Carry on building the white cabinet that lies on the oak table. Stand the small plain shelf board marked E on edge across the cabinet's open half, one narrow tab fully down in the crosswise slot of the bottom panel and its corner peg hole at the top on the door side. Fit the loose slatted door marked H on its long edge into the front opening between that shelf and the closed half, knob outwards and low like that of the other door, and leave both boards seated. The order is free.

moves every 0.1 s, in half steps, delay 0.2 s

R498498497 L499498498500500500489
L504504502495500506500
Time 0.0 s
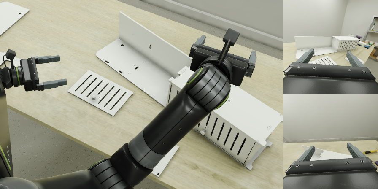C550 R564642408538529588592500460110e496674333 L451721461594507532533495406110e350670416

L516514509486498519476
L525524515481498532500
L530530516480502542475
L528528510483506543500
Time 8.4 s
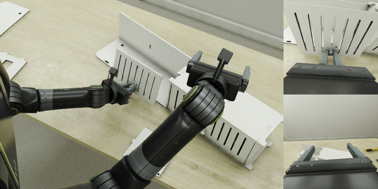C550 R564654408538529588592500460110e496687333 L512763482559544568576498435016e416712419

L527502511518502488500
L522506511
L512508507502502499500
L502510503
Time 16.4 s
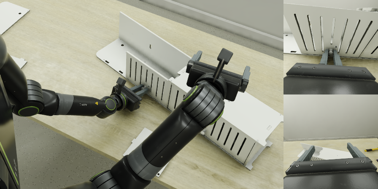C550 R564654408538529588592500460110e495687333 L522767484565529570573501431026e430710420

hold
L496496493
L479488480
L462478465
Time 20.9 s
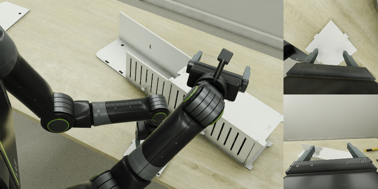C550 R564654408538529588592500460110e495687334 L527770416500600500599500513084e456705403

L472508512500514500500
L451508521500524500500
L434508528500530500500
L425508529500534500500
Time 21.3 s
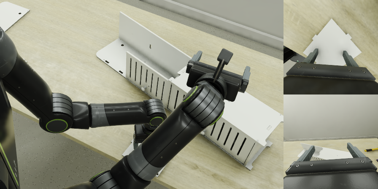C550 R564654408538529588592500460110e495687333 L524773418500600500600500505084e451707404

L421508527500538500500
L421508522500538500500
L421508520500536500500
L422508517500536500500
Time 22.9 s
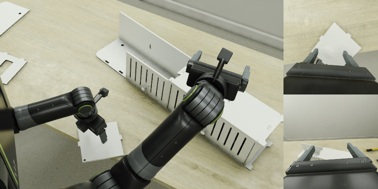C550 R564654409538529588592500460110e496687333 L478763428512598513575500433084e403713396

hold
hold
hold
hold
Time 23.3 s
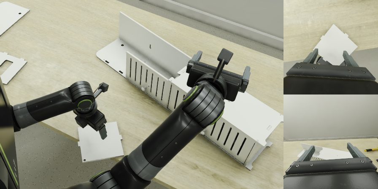C550 R564654408538529588592500460110e496687333 L478760428512598513575500433084e403713396

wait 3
L499500498
hold
hold
L497492509507492486495
L492484520512486468487
L480482521514480457500
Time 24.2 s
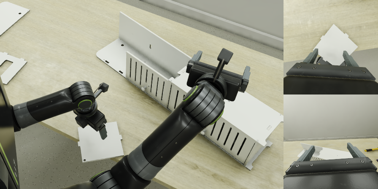C550 R564654408538529588592500460110e496687333 L478760428513598513575499434084e401713396

L474486518512476451480
L470492509510474447500
L468498503506472445492
L467504494502472446500
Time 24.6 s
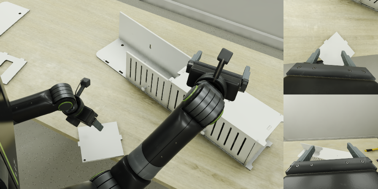C550 R563654408538529588592500460110e496687333 L474757433541588526581478446064e381707389

L466508489497474446493
L467514484495476446500
L468516481493478447494
L475512481494484458500
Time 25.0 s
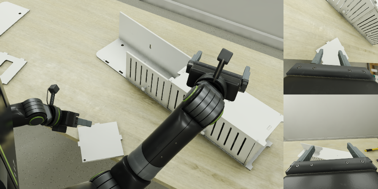C550 R564654408538529588592500460110e496687333 L467758432566566537575446463050e368698379

L484508487495490472500
L491508487497494478500
L492508484495496479500
L489508483495496479500
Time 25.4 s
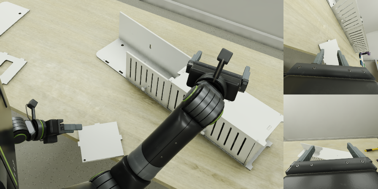C550 R564654408538529588592500460110e496687333 L462761429577547542561425474044e366696375

L487514477493494468500
L486524466487492453500
L490530453483494446500
L497532446480496446500
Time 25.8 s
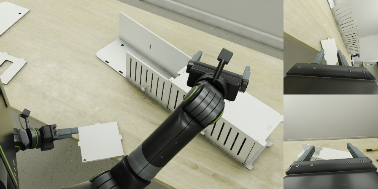C550 R564654408538529588592500460110e496687333 L460765425584532543543412481044e369697375

L508532441479500451500
L518528444481502462500
L516518463489502476500
L506506484496502491500
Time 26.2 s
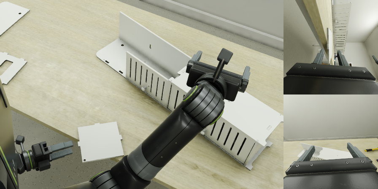C550 R564654408538529588592500460110e496687333 L460772413590505543507400497044e382705377

hold
hold
L499500498500500500500
hold
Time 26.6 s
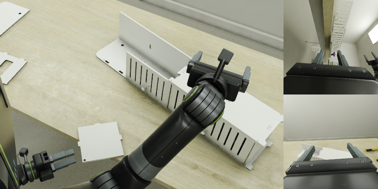C550 R564654408538529588592500460110e496687333 L462773410591500542500400500044e385706378

L506500501
L520500508
L531500513500500500482
L535498515
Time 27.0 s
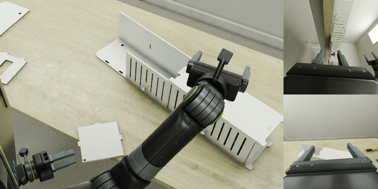C550 R564654408538529588592500460110e496687333 L463774410591500542500400500044e386707378

L535498515
L535498515
L527500511
L515498504
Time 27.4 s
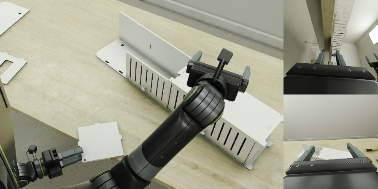C550 R564654408538529588592500460110e496687333 L471774414591500542500400500026e390709381

L503498501
hold
L497500499500500500474
hold
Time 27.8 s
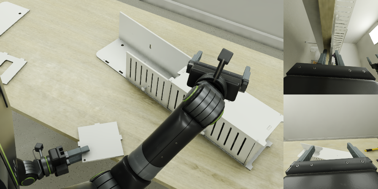C550 R564654408538529588592500460110e496687333 L474774415591500542500400500026e391709381

hold
hold
hold
hold
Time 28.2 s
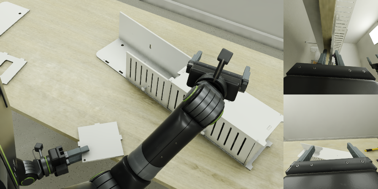C550 R564654408538529588592500460110e496687333 L473774415591500542500400500018e391709381

hold
hold
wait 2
L496472498500500500500
L492444503503504501500
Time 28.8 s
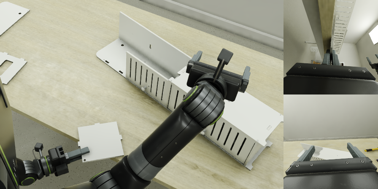C550 R564654408538529588592500460110e496687333 L474774415591500542500400500006e391709381

L477438513511516498500
L464448525518526495500
L464460532519532496500
L471468532519534499500
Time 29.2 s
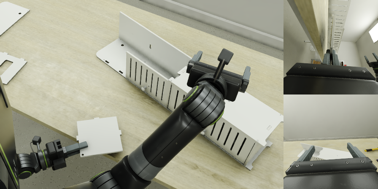C550 R564654408538529588592500460110e496687333 L470764417594498534500400495006e379705382

L479472529518532502500
L482474527518532505500
L483476528518534505500
L483480528518534505500
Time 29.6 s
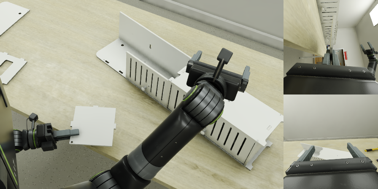C550 R564654409538529588592500460110e496687333 L465757424599496509497402482006e370702396

L486482529517532508500
L487482528517532510500
L487482528517532510500
L489484530517532510500
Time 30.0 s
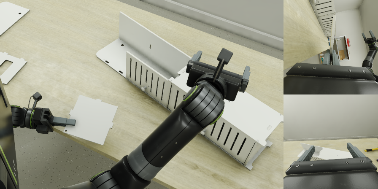C550 R564654409538529588592500460110e496687333 L461753431599502484497405470006e366698413

L490484531516530513500
L491486533517530515500
L491486533518528516500
L492486534517528518500
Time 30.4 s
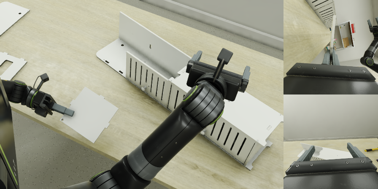C550 R564654408538529588592500460110e496687333 L459750438591515461498409459006e366692428

L491488537517528518500
L493488539520526518500
L494486541521524520500
L496486544520522523500
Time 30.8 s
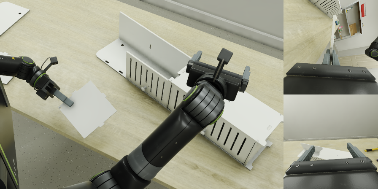C550 R564654408538529588592500460110e496687333 L458748447578533446499415447006e368685442

L497488546521520524500
L499488549523518523500
L502488552523516523500
L504486555524514525500
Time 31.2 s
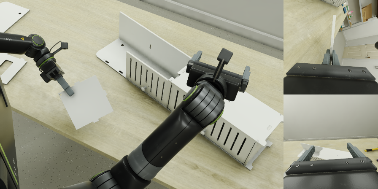C550 R564654408538529588592500460110e496687333 L457745457560555442503425434006e372677454

L506486559527510525500
L508486562529506524500
L514486563529500524500
L518484565529496524500
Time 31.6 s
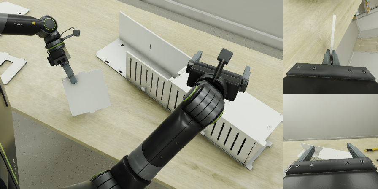C550 R564654408538529588592500460110e496687333 L459743470543575450510441420006e378671463

L522484567529492521500
L526486570530488519500
L532486568528484517500
L538486566529480514500
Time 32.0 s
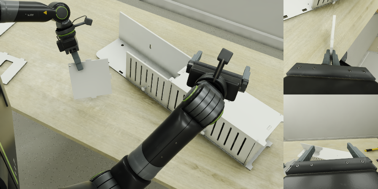C550 R564654408538529588592500460110e496687333 L463740486530590469522462410006e386670468

L543486563527474511500
L548488559523470509500
L554490555521468505500
L560492549517466503500
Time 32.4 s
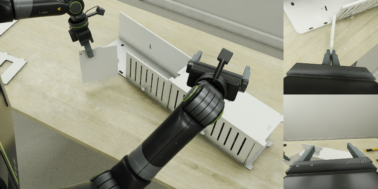C550 R564654408538529588592500460110e496687333 L472738501523597493540484410006e397673470

L567492542514466503500
L571496534510466500500
L572502521503470498500
L568506512499480496500
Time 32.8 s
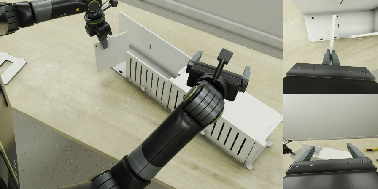C550 R564654408538529588592500460110e496687333 L486736512519598510562495422006e415679468

L562512502499492491500
L550518495498502487500
L528512495498504489500
hold
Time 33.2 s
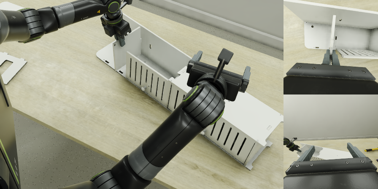C550 R564654408538529588592500460110e495687333 L501739515522597512571492430006e428681466

L499498496
hold
hold
hold
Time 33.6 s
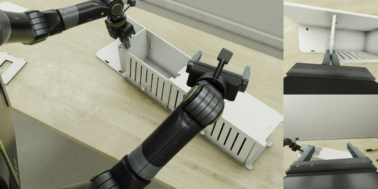C550 R564654408538529588592500460110e495687333 L503740514526596511570489429006e429681465

hold
hold
L498494497
hold
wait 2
